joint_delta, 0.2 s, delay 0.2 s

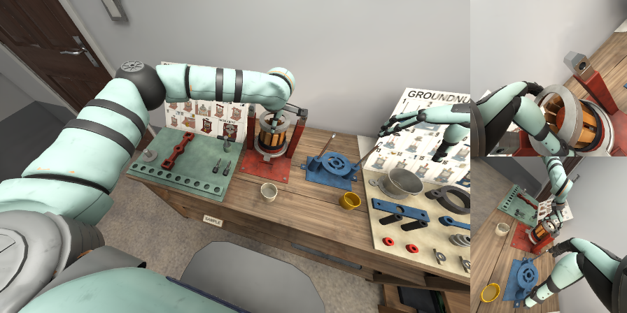R joints 56 81 -25 111 131 -87 9, 466 -255 293, -1 0 -100, 50 87 0, 81, tips 13 -10 103, 18 89 104, 3 90 105. L joints 96 39 -81 91 81 -85 104, 593 35 183, 0 0 -100, -100 0 0, 81, tips 12 19 99, 18 -96 99, 3 -96 102. Torso joints 219. Base. Head 18 46. Camera 150 23 571, 54 22 -81, 30 -95 -5

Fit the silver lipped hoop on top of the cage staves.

R499500500500500500499500t500500500i500500500 L501489494492498493502500t499480506i499514504m501515503 E499500
